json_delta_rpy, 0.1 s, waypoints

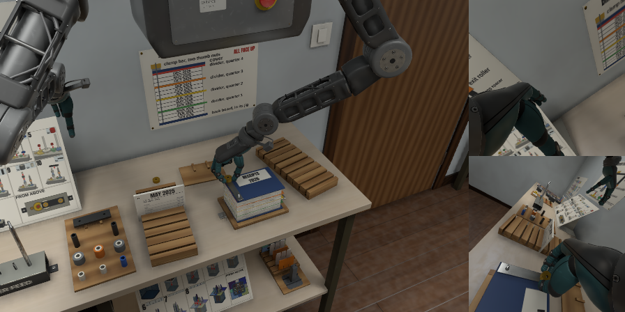R 84 -52 113, 0 0 -100, 30 95 0, 17, tips 17 32 124, 23 62 124, 6 65 125, -11 43 56. L 283 348 295, 0 0 -100, -100 0 0, 96, tips 15 12 123, 21 -106 124, 4 -106 125, -13 -107 122. Base. Camera -777 295 915, 73 -31 -61, -39 -92 0

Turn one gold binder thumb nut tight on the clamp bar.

{"right": {"position": {"x": 3.6, "y": -0.8, "z": 1.0}, "rotation": {"roll": 0.0, "pitch": -0.3, "yaw": 0.4}, "grip": 0.03, "thumb": {"thumb_x": 1.0, "thumb_y": 0.0, "thumb_z": 0.0}, "index": {"index_x": -0.3, "index_y": -2.0, "index_z": -0.4}, "middle": {"middle_x": 1.0, "middle_y": 0.0, "middle_z": 0.0}, "ring": {"ring_x": -0.2, "ring_y": -0.7, "ring_z": 0.1}}, "left": {"position": {"x": 1.4, "y": -0.9, "z": 0.0}}, "base": {"forward": 0.2, "left": 0.1, "turn_left": 0.0}}
